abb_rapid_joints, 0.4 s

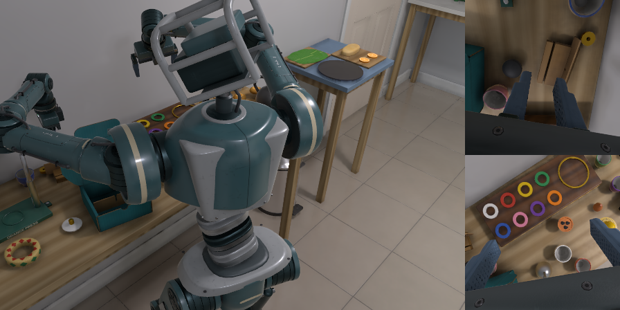R joints 113 8 -88 83 -98 99 -106, 517 5 375, 49 -14 -86, -5 -99 13, 110. L joints 96 50 -102 75 96 -85 119, 540 351 165, -1 0 -100, 100 9 -1, 28. Torso joints 406. Base. Camera -726 375 980, 71 -38 -59, -45 -89 4
T_ROB_R: MoveAbsJ [113.4,7.9,-87.6,83.3,-98.1,98.6,-106.0], vmax, fine, tool0;
T_ROB_R: g_MoveTo 110.0;
T_ROB_L: MoveAbsJ [96.4,50.2,-101.9,74.9,96.1,-85.1,119.2], vmax, fine, tool0;
T_ROB_L: g_MoveTo 28.1;
Set_torso [406.2];
Set_base [0.0,0.0,0.0];

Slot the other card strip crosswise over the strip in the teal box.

T_ROB_R: MoveAbsJ [113.4,7.9,-87.5,83.3,-98.0,98.6,-106.0], vmax, fine, tool0;
T_ROB_L: MoveAbsJ [88.6,38.3,-100.8,53.9,95.9,-80.3,110.0], vmax, fine, tool0;
Set_base [0.0,-0.1,0.0];
